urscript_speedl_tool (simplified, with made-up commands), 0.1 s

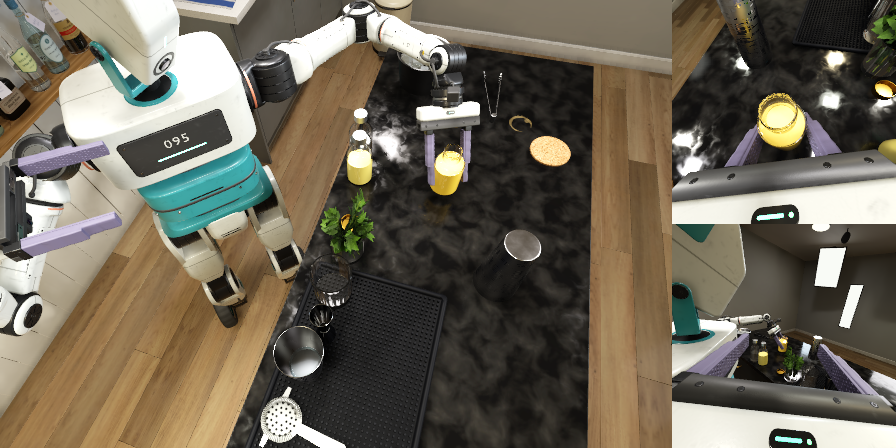R -368 461 353, 92 7 38, 38 4 -92, 128. L 225 766 572, 6 79 -62, -100 1 -9, 65. Camera 834, -4 86 51, 100 5 0

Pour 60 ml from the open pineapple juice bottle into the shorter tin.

right: speedl(in_tool([0.000, 0.000, 0.000, 0.00, 0.00, 0.00]), a=5)
right: rq_move(0)
left: speedl(in_tool([0.203, 0.073, 0.072, -0.07, -0.05, 0.49]), a=5)
left: rq_move(157)
